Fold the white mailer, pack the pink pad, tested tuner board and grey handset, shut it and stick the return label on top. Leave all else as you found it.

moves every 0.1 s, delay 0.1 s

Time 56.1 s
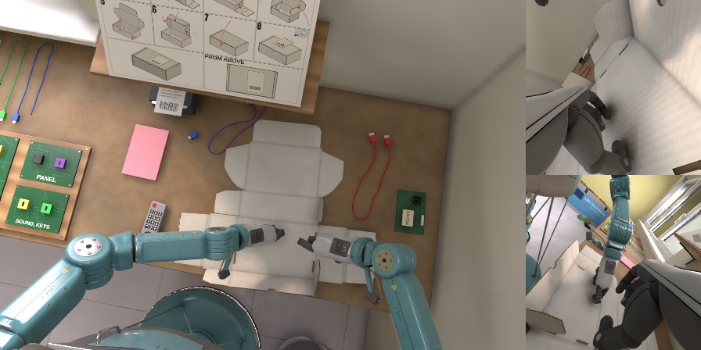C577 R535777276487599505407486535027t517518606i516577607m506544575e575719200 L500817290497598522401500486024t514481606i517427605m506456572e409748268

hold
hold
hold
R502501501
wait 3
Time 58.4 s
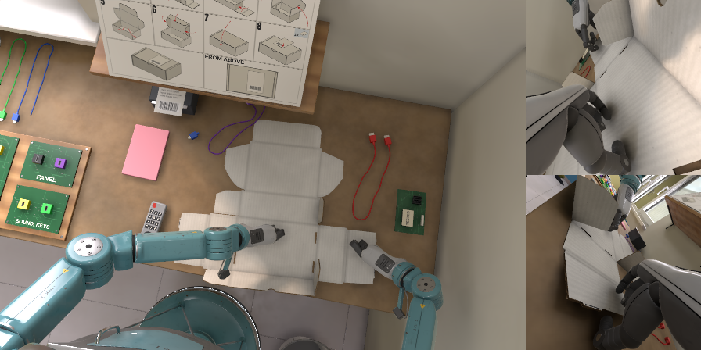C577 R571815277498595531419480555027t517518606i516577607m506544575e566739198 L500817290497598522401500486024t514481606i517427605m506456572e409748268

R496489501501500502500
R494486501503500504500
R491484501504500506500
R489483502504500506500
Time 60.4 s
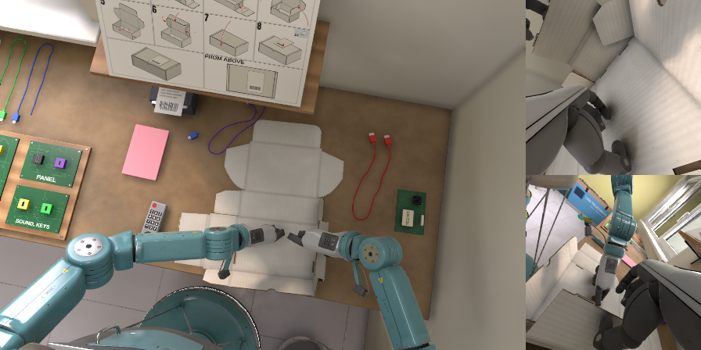C577 R531781279487599505407486534028t516517607i516577607m506544575e572725203 L500817290497598522401500486024t514481606i517427605m506456572e409748268

R510488493
R504496498
hold
hold
L497501500
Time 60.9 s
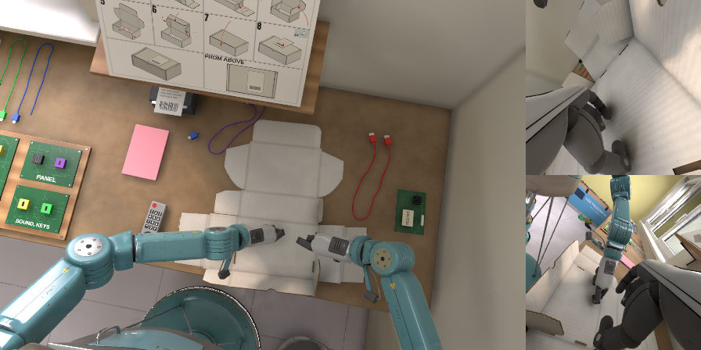C577 R534777276487599505407486534027t516518607i516577607m506544575e575719200 L500817290497598522401500486024t514481606i517427605m506456572e409748268

L497494500
L499493501
Lm500500502
hold
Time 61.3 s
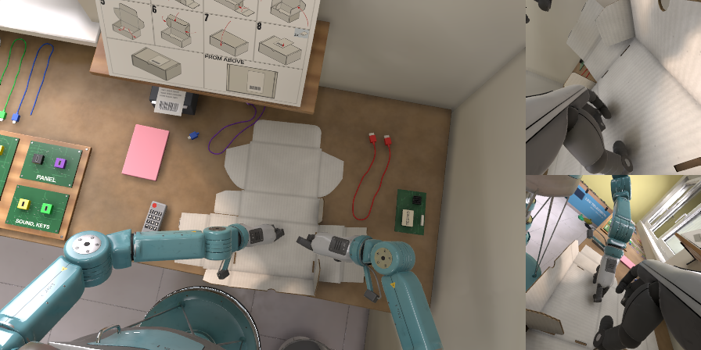C577 R534777276487599505407486534027t516518607i516577607m506544575e575719200 L499815290497598522401500485027t516482606i516424607m506456572e408748269

hold
R500500500 L500500500
R500499500e500503499 Le499502502
Re502503499 L500499500e497506505
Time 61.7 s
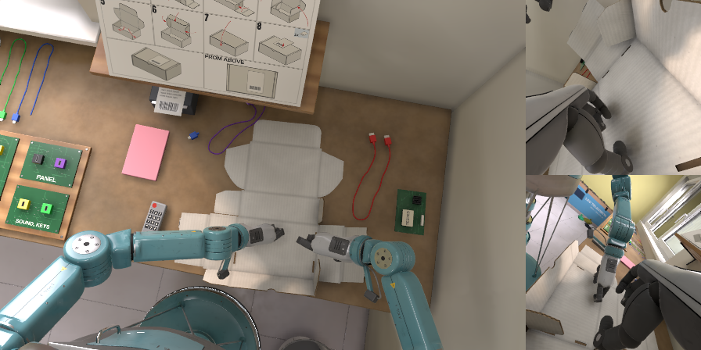C577 R534777276487599505407486534027t516518607i516577607m506544575e575719200 L499815290497597522401500485027t516482606i516424607m506456574e408747269

Re503502500 Le496510508
Re504501500 Le496513509
Re504501500 Le496514510
Re504501500 Le496515511
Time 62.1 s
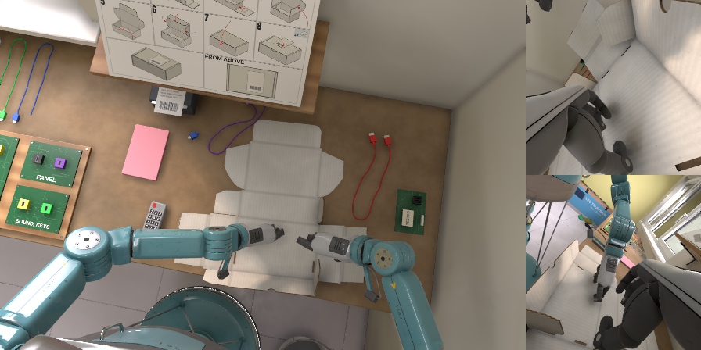C577 R534777276487599505407486534027t516518607i516577607m506544575e576720200 L499815290496598522401500485027t516482606i516424607m506456574e407751272

Re504500500 Le497515511
Re503498501 L500501500e497515510
R500501500e503497501 Le498512508
Re502498501 Le499509506
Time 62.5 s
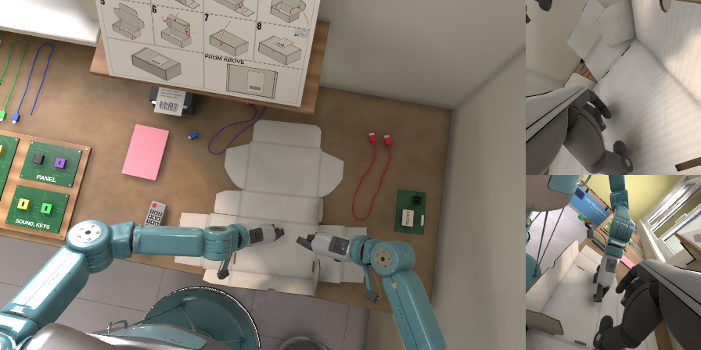C577 R534777276487599505407486534027t516518607i516577607m506544575e577720201 L499815290497598522401500485027t516482606i516424607m506456574e405758276

hold
L500501500
hold
hold
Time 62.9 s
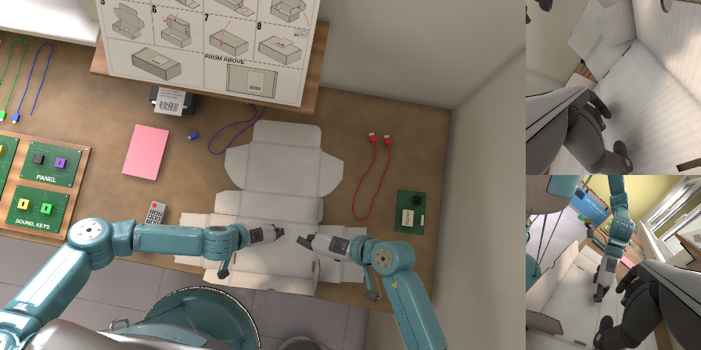C577 R534777276487599505407486534027t516518607i516577607m506544575e578719201 L499815290497597522401500485027t516482606i516424607m506456574e405760278

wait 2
Rt500499501i500501501
Rt501491508i500512505m499503510
Rt501476513i501532506m498522531
Rt500462507i503541501m498561538
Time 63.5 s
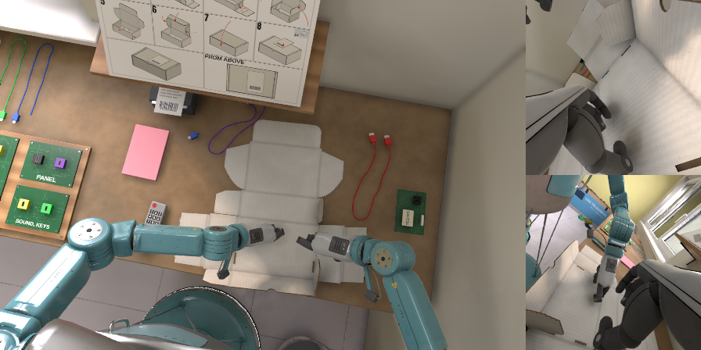C577 R534777276487599505407486534031t516515609i516580610m506544577e578719201 L499815290496597522401500485027t516482606i516424607m506456574e405760278

Rt497456491i505535495m499574523
Ri504520494m500563500
Rt499484489i502510495
Rt502492493
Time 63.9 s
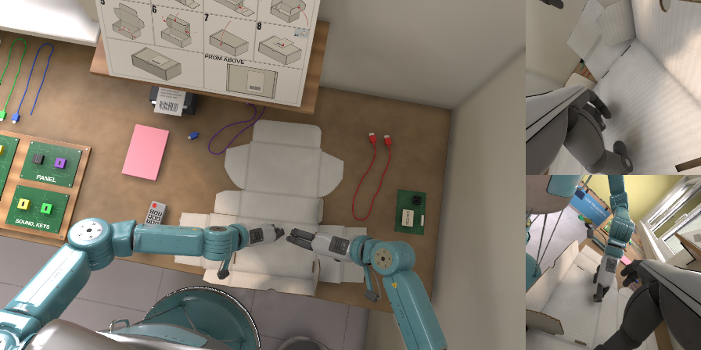C577 R534777276487599505407486534096t513472613i520625609m504618614e578719201 L499815290496597522401500485027t516482606i516424607m506456574e405760278

hold
R493499500500501504500t500507506i500496504m500495504 L498496500
R477497499500504511500t500512509i500490509m500489509 L496487501
R463496499500508519500t500511509i500489509m500489509 L489486503499495500500
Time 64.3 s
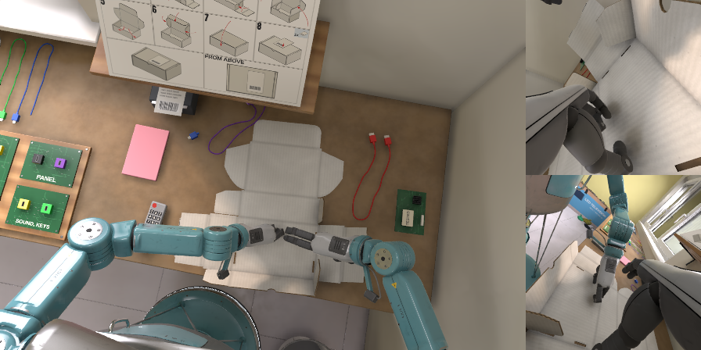C577 R533777276485599505408484535096t515465608i521628608m504629609e578719201 L499815290497597522401500485027t516482606i516424607m506456574e405760278

R454494500498513524500t500508506i501489509m500489509 L478498505498485499500
R454494501495519526500t500505503i501490507m500491506 L475511505497481499500
R459497501490525526500t500504502i500494503m500495503 L483517503
R469504499484529523500t500504502i500496502m500497502 L493516501500497500500
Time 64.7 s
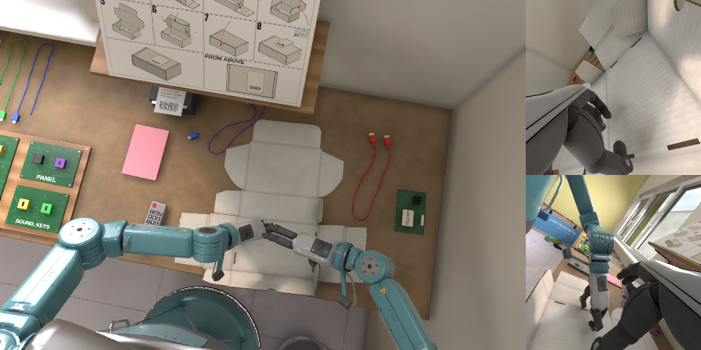C577 R515774276456590507425459552096t515478617i521615619m504614621e578718200 L492813291494598519405500469027t516482606i516424607m506456574e399762278

R479514495478531518500t500503502m500499500 L498514501
R486524488473531512500t500502500i500493503m500495502 L499510500
R492532480470528507500t500494497i500499501m500499501 Li500499501
R496534474470524503500t500501501i500501500 Lt501501500
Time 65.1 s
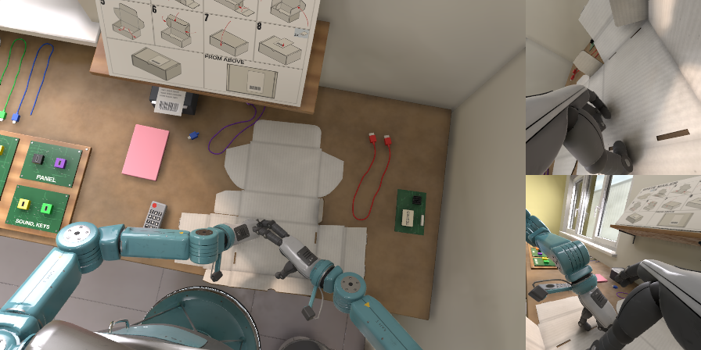C577 R504779273437577506467466588096t515482620i521610622m504611622e578716199 L490817292495598519406501466026t515482606i516425606m506456574e397764276

R498531472473518501500t500511504i500496501m500498500 Li500499502
R499528476479512500500t500500499i500501499m500501499
R501527488486506499500t500501501i500501500m500501500 Li499498502
R503528498492503500500t500497500i500504499m500502500 Lt501501501
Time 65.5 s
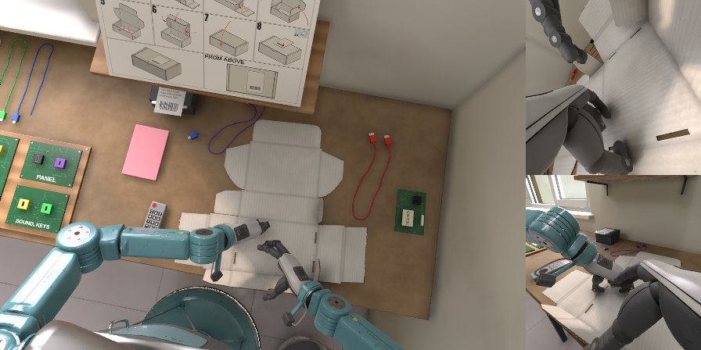C577 R502792262435576494494503600096t515486621i521607623m504609623e578715199 L490817292495598519406501466026t516482606i516425606m506456574e397764276

R503529501494502501500 Li499498503
R502525505494503500500 Li499497503
R503516514493503499500
R505508519492504499500 Lt501502501
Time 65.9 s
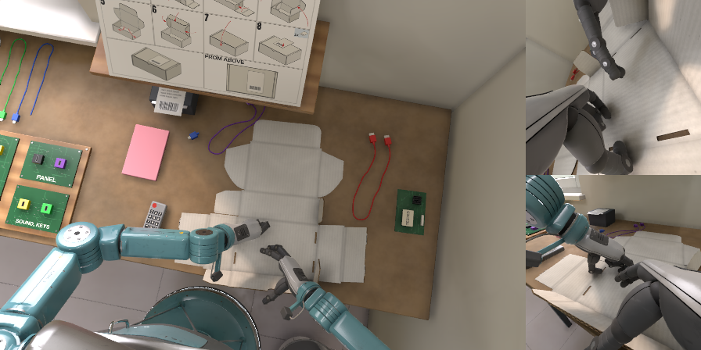C577 R503804261434575489499514599096t515483621i521611622m504611623e576729196 L490817292495598519406501466027t516482606i516425607m506456574e397764276

R505502517490505498500 Lt502502501
R505499513490506497500t500501500 Li499496503
R505497512492506497500
R506498512493506497500t501501499
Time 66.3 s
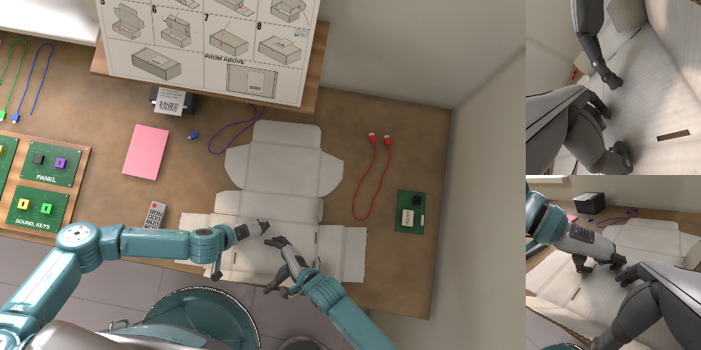C577 R505805267435574483506527596096t515482621i521611622m504611623e574736198 L490817292495598519406501466027t516482607i516425607m506456574e397764276

R506500512492506497500 Lt502502500i499495502
R505502511491505498500
R503505507492502499500 Li499494503
R501508504494500500500
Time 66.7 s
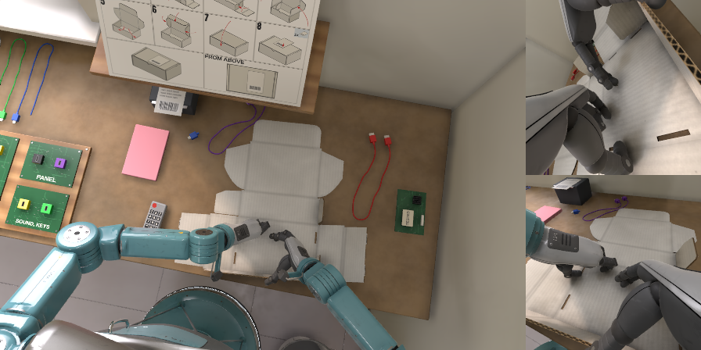C577 R507805272437575479515538591096t515483620i521611622m504611623e573741201 L490817292495598519406501466027t516482606i516425607m506456574e397764276

R500513501
R499515499t501501501 Li499493503
Rt500499500i500497501m497506500
Rt500503501i500495502m496506500
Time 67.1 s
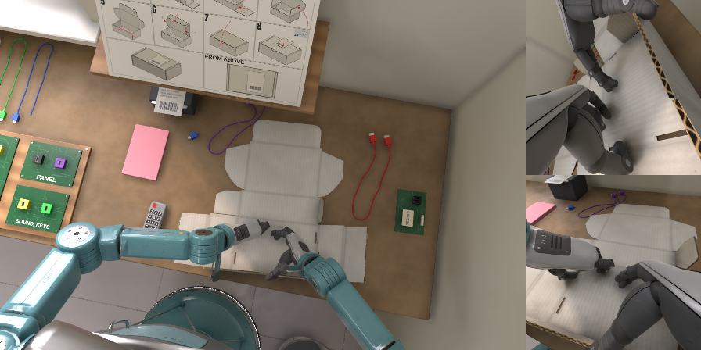C577 R507806274437575478516540591096t515482620i521611622m508605623e572744202 L490817292495598519406502466027t516482606i516425607m506456574e397764276

Rt500506502i500494502m496505500 Li499493503
Rt500504501i500497501
L498506498
Rt500505501i499499500 L497497493499500502500i499493503
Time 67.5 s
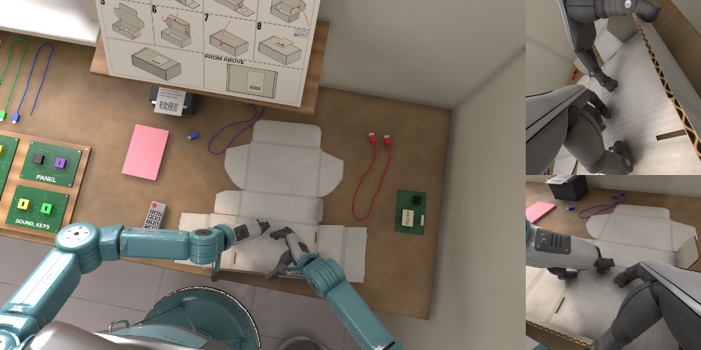C577 R507807274437575479515539591096t515483620i522605624m509605622e572744202 L490817292495598519406502466027t516482606i516424607m506456574e397765276

Rt500507502i499497501m496504501 L493484486497503501500t502502500
Rt500510503i499496502m496503502 L488467478493507500500t500499500i500498501e486489513
Rt500508503i500497501 L479459475489512500500t499499500i501504499e477483519
Rt500504501i500500499m495504501 L469461473484518500500t498499500i501506498
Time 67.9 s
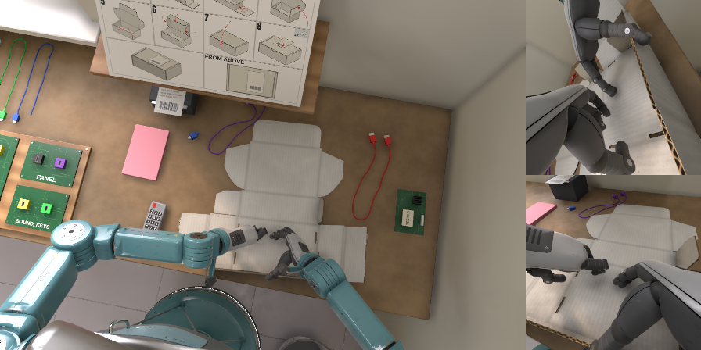C577 R507807274437575479515539591096t515484621i521603625m509605622e572744202 L487810286495599514404500470032t518484607i515418610m506456574e393763278

Rt500502500i500503499 L463468470481520499500
Rt500501500i500504499m495505501 L460477465482519499500
Ri500503499 L461490462485516500500
Rt500501500i500502499m495506501 L464505462488513500500
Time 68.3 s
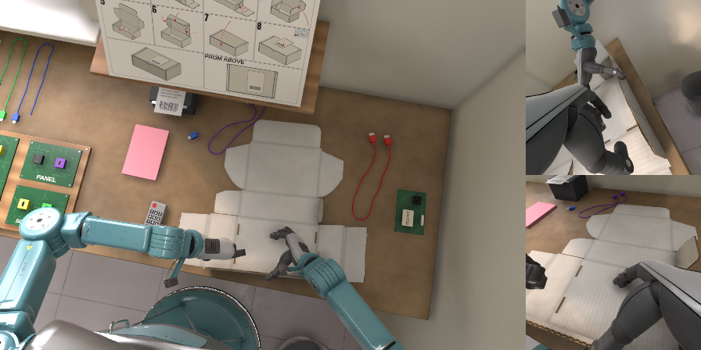C577 R507807274437575479515539591096t515483620i521604624m509605622e572744202 L472796271498600493400498496028t516483607i516424608m506456574e378757284

Rt500504501i499500500m495505501 L472519467494509500500
Rt500507502i500497501m495504501 L484532477503504499500
Rt500510503i500495501m496503501 L495535487510501499500
L502527495513500499500
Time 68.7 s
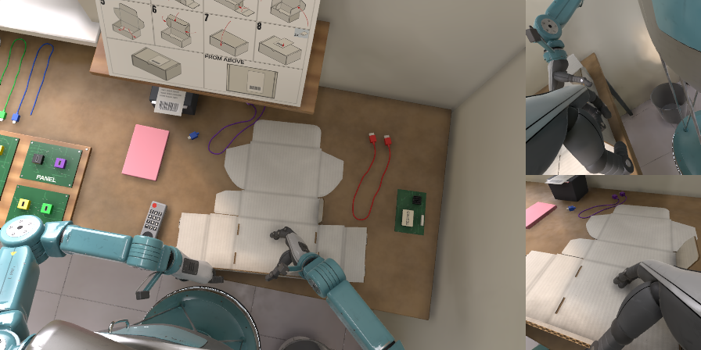C577 R507807274437575479515539591096t515483620i521605624m509604622e572744202 L461803258497599486400498509028t516483607i516424608m506456574e367761279

Rt500505501i499500500m495504501 L503518503511499499500
Rt500502500i500503499 L500512511
Rt500501500i500504499m495504501 L495510517
Rt500499500i500504499m495505501 L492507523500500500500
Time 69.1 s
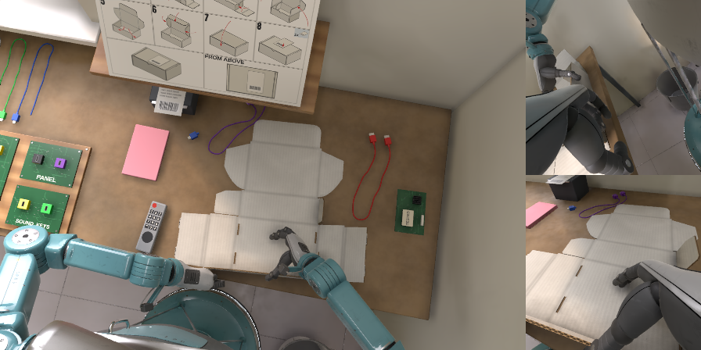C577 R507807274437575479515539591096t515485620i521602625m509606621e572744202 L461812258498600500400498509028t516483607i516424608m506456574e367766275

L491506527
L493505529
Rt500506502i500498501m496505501 L497505528
Rt500508502i500496501m496504501 L504505522
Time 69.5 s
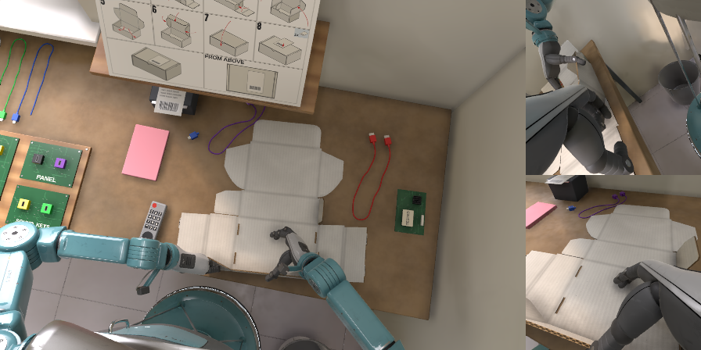C577 R507807274437575479515539591096t515482620i521606624m509604622e572744202 L457814268498600500400498509028t516483607i516424608m506456574e363762277

L510505517499500500500
Rt500505501i499499500m495504501 L514504512497500500500
Rt500502500i500502499m495504501 L517504510496500501500i499500499
Rt500501500i500503499m495505501 L521504509495500501500
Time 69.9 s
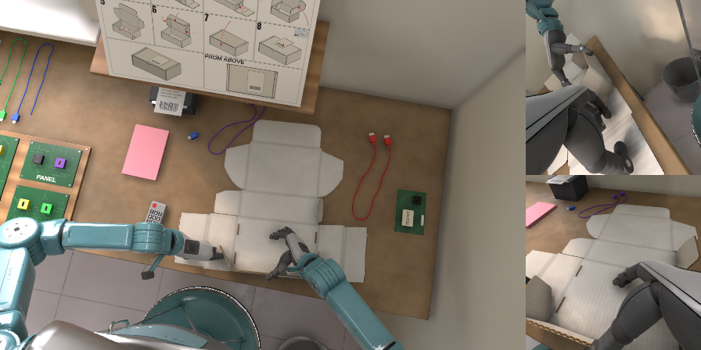C577 R507807274437575479515539591096t515485620i521602625m509605621e572744202 L460816276499600499400499509028t516483607i516424608m506456574e366761279

Rt501500500i500503499 L524504507493499501500e527498507
R499510497495500501500t500499500i500503499 L527503502490499501500
Rt500501501i500501500 L529503496487500502500
Rt501507502i499497501m496504501 L533503487486500501500t498496498
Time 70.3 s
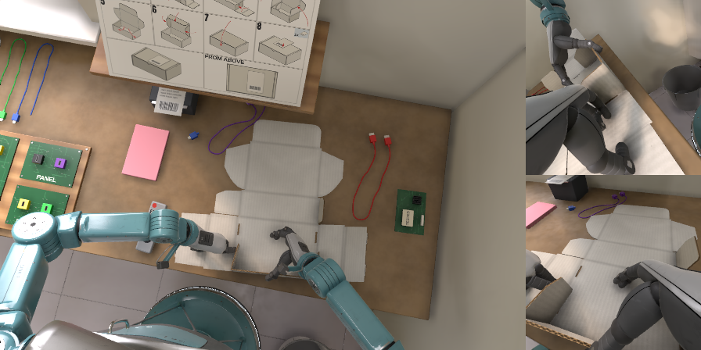C577 R507807274438575479516539591096t514482619i522606623m508605621e572744202 L469817278496599489400497508031t518486608i516424607m506456574e376760282

Rm496503502 L533502480487500500500t497492497
Rt502505502i500499501m497503502 L528501477491500499500i500499500
L522500478t497490496
L518500480498501499500t497491496
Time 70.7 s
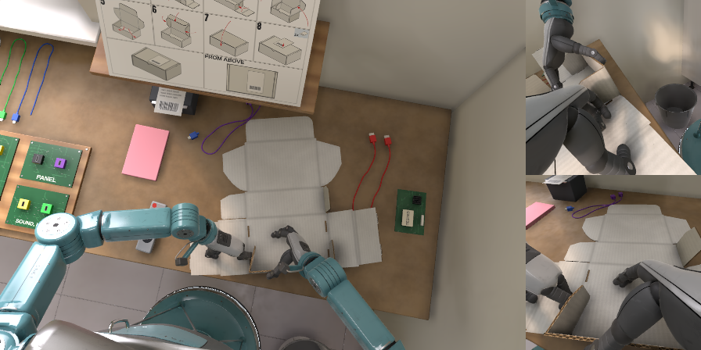C577 R508807274438575479516539591096t515486621i521604624m508607621e572744202 L479817272494596472400496509032t517487608i516424607m506456574e388761281

L514499485498501499500t498492496
Rt501501500 L506500492t500499499i500499501
Rt500500499i500501499 L496501504500500500500t501503502
R496511494t500498499i500502499m496502501 L486503519503500500500t501504502
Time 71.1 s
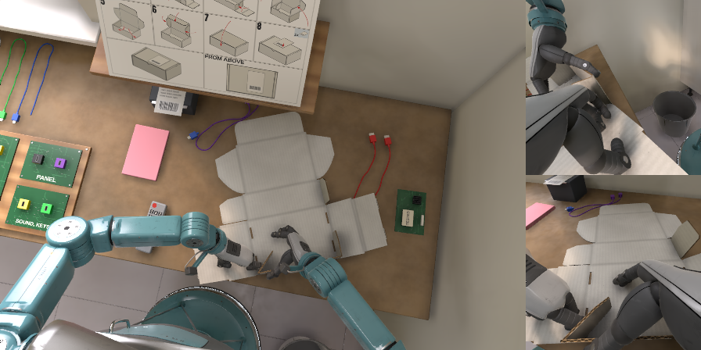C577 R508807274437575479516538591096t515486621i521604625m509608621e572744202 L484816266495595470400498509023t515478604i516424607m506456574e392763279

Rm496503501 L478503529506500499500
Rt500501501i500500501m495501502 L474504526510500499500
Rt500505502i500497501m496500503 L472504519513500499500i499500500
L470503511514500499500i499501500e467494503
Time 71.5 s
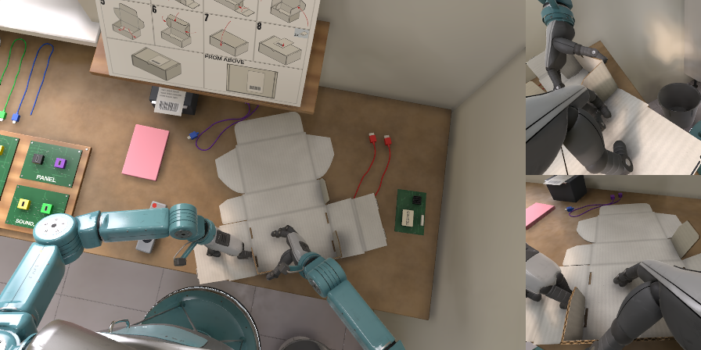C577 R508807274437575480516538591096t515483620i521606624m509608621e572744202 L477817275497597478400499509027t516482606i516423608m506456574e384761281

R496511494 L468500505512500500500
Rt500503501 L468496501509500500500t500501500
Rt500502501 L475494500505500500500
Rt500501500i500505498m496500502
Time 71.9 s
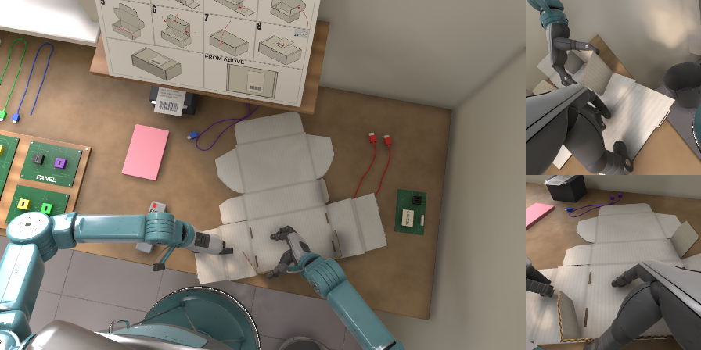C577 R508807274437575480517538591096t515486621i521599626m509608622e572744202 L464816278498600495400499509027t516482606i516424608m506456574e370759281

Rt500499500i500506498m496501502 L497500501
hold
Rt500499500i500506498
hold
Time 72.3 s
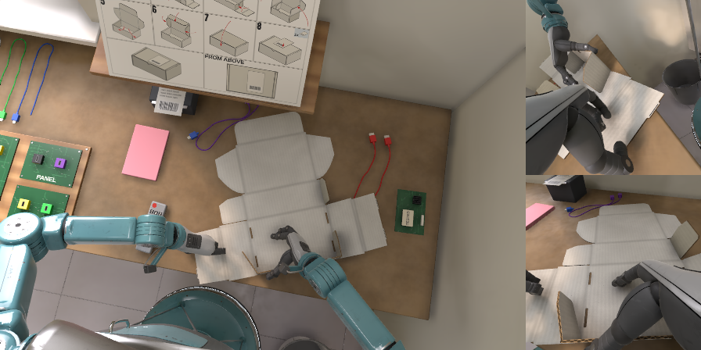C577 R508807274437575480517538591096t515484621i521600626m509608622e572744202 L461815278498600497400498509028t516483606i516424608m506456574e367759281

hold
Ri500504499
L500501502
Rt501500500i500503499
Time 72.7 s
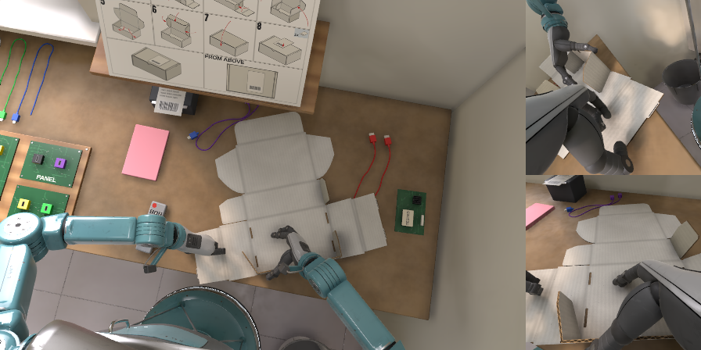C577 R508807274437575480517538591096t515483621i521604625m509608622e572744202 L461815278498600496400498509028t516483606i516424608m506456574e367759281

hold
hold
Rt500501500 L503499510501497499500
L506497521503493498500
L511494536506487497500
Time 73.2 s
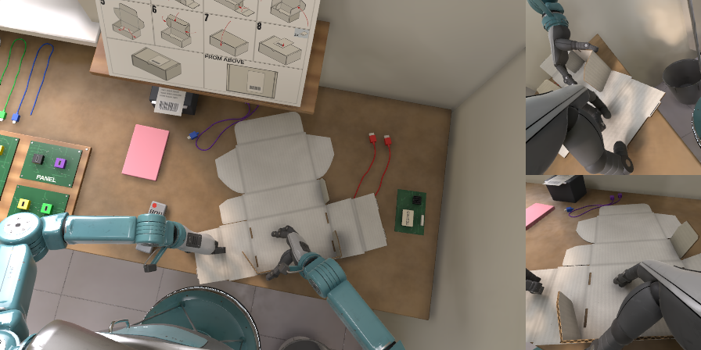C577 R508807275438575480517538591096t515482620i521606624m509607622e572744202 L461815280499600497400499507028t516483606i516424608m506456574e367758281

L515492549508483495500
L517492556509481494500
L516495555509481495500
L513502544508485496500
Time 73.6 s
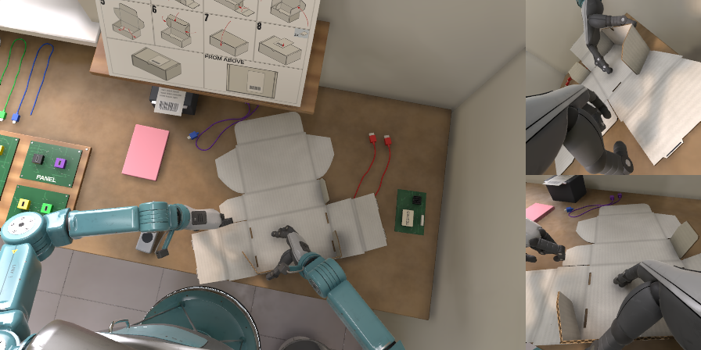C577 R508807275438576480517538591096t515483620i521606624m509607622e572744202 L467812299504600507401505485028t516483606i516424608m506456574e370759281

L509509530506489497500
L505513515
L503512506
L502510501
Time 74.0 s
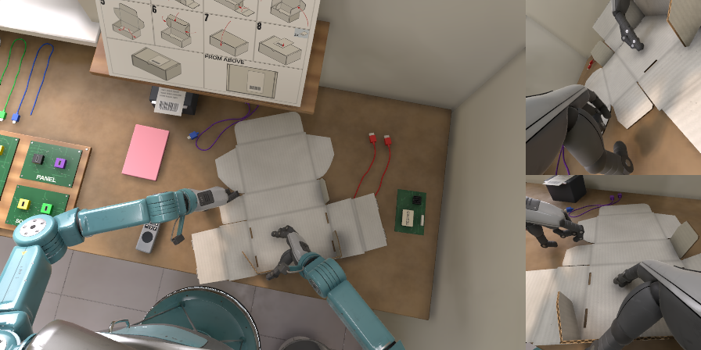C577 R508807275438576480517538591096t515483620i521606624m509607622e572744202 L471814312506599516405511469028t516483606i516424608m506456574e376762280

L502508500
L504504500
L506503500
L507503500t501500500
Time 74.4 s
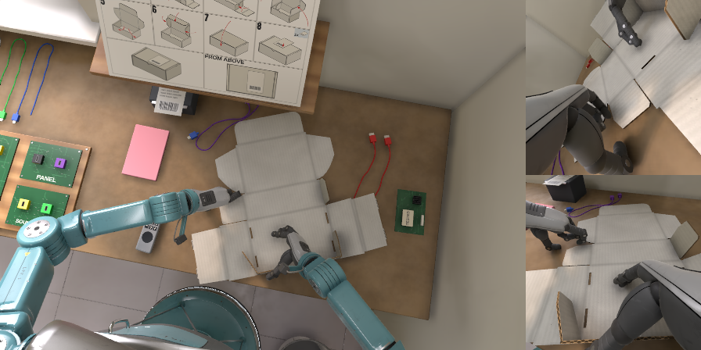C577 R508807275438576480517538591096t515483620i521606624m509607622e572744202 L472817313506598517405511470028t516483606i516424608m506456574e377763279

L505503500
L503503500
hold
hold
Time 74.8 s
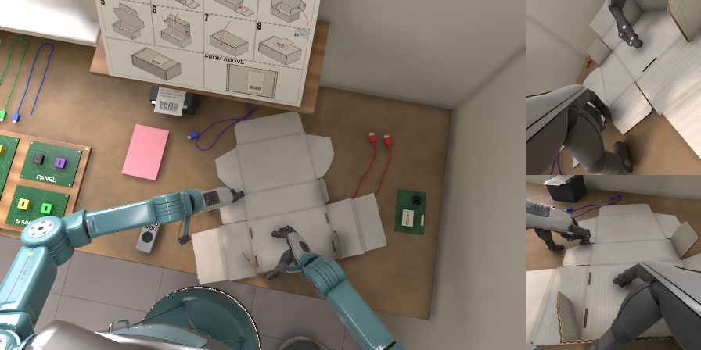C577 R508807275438576480517538591096t515483620i521606624m509607622e572744202 L474817313506598517405511470028t515483606i516424608m506456574e379763279

hold
L502503499
L503503499t502500500
hold
hold
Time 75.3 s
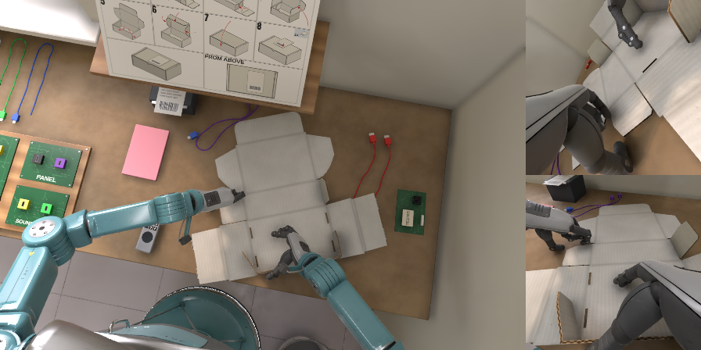C577 R508807275438576480517538591096t515483620i521606624m509607622e572744202 L475817312506598517405511470028t515483606i516424608m506456574e380763279

Lt502500500
hold
L501502500
L501501500
L501499500500499499500
L501495500502499497500e496499500
L501491500503500495500t499500500
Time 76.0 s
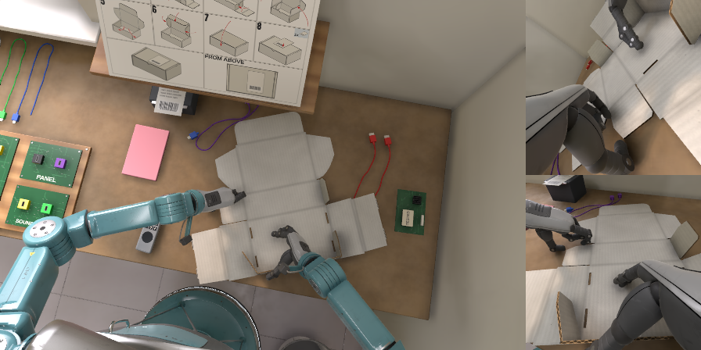C577 R508807275437575480517538591096t515483620i521606624m509607622e572744202 L475816312507598517406512469027t517482606i516424608m506456574e380763279

L503486500504500494500
L504483500505500493500
L507480500505499494500
L510481499504499495500
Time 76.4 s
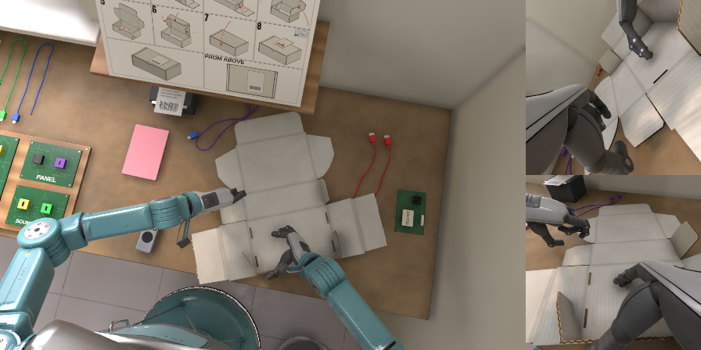C577 R508807275437575480517538591096t515483620i521606624m509607622e572744202 L477810312516596524407522470027t516482606i516424608m506456574e377764278

L514482499503499498500
L516485498503500500500
L519488499503500500500
L520492498503499499500
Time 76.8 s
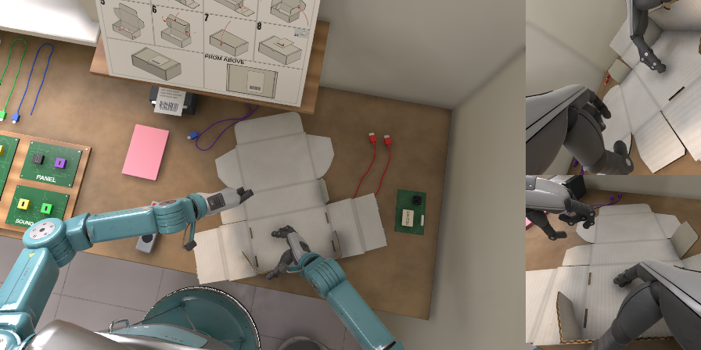C577 R508807275437575480517538591096t515483620i521606624m509607622e572744202 L483802312518594528408526471027t516482606i516424608m506456574e380764278

L522497498502499500500
L523502498502499502500
L523507499502499505500
L522510498501499507500
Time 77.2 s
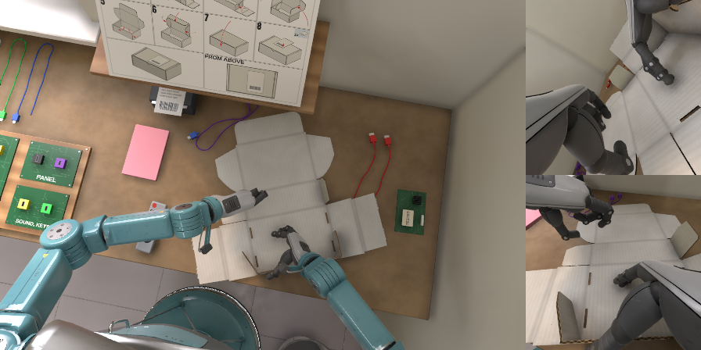C577 R508807275438576480517538591096t515483620i521606624m509607622e572744202 L492802311516594532408526470027t516482606i516424608m506456574e389765278

L521513498501500508500
L520514498501500508500e530489502
L518516499501499508500e529485504
L516517499501499507500e528484502
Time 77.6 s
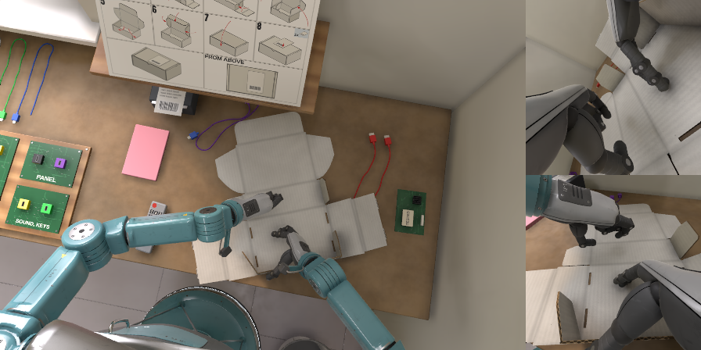C577 R508807275438576480517538591096t515483620i521606624m509607622e572744202 L501807310505594533406515470027t516482606i516424608m506456574e402762277

L513517499501500506500e524487499
L510516500501500505500e520492496
L506513500
L503509500500500501500
